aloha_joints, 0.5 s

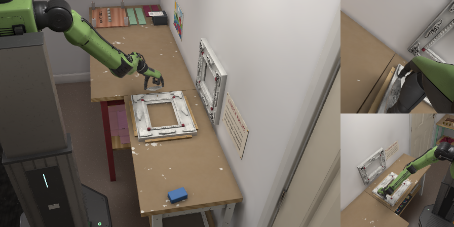R joints -2 40 63 -66 93, 331 -607 78, -3 -6 -100, -7 -100 6, 61, tips 15 -6 124, 15 94 125, 6 45 63, -10 44 55. Torso joints 889. Base. Camera -1166 -223 1171, 73 -24 -64, -28 -96 3
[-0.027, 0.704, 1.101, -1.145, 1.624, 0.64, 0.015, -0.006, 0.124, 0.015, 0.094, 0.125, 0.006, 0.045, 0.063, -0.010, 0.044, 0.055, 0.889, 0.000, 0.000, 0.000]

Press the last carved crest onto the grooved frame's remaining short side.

[-0.004, 0.689, 0.942, -1.007, 1.633, 0.48, 0.014, 0.007, 0.126, 0.015, 0.082, 0.126, 0.006, 0.045, 0.063, -0.010, 0.044, 0.055, 0.889, 0.000, 0.000, 0.000]
